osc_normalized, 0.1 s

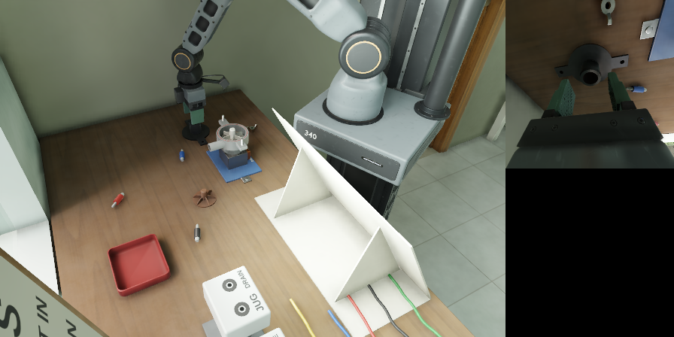R 233 -430 70, 0 -1 -100, 42 91 0, 56. Base. Camera 904 331 722, -59 -47 -66, -62 78 1

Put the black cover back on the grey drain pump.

[0.004, 0.002, -0.004, 0.008, 0.001, 0.000, -0.18, 0.000, 0.000, 0.000]
